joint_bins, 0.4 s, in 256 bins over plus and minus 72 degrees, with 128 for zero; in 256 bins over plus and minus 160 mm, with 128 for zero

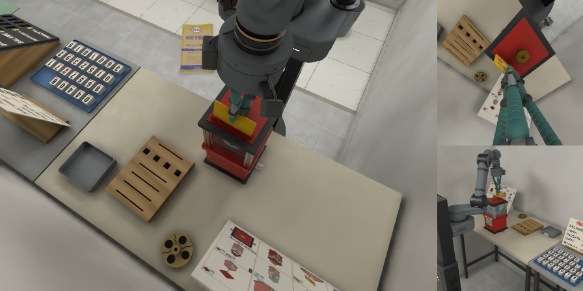R joints 29 -61 20 79 -36 101 93, 510 87 336, 1 -9 -100, -100 3 -1, 7. Torso joints 854. Base. Camera 755 191 754, -35 -21 -91, -50 86 -1

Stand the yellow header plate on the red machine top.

135 126 126 132 139 119 126 0 128 128 128 128
